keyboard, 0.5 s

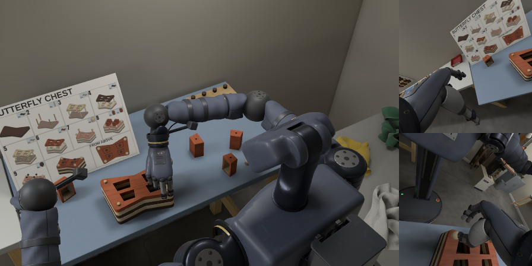R -91 1027 801, 0 100 1, 10 1 -100, 32, tips 15 24 124, 24 70 125, 6 71 125, -10 40 62, -22 39 56. L -376 896 613, 0 100 0, 66 1 -75, 96, tips 15 13 123, 24 -105 124, 6 -106 126, -10 -40 66, -21 -39 59. Base. Camera 1147, 1 71 71, 100 -1 0

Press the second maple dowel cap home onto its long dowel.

R> f19 s2 ring 0 0 4 little 0 0 3
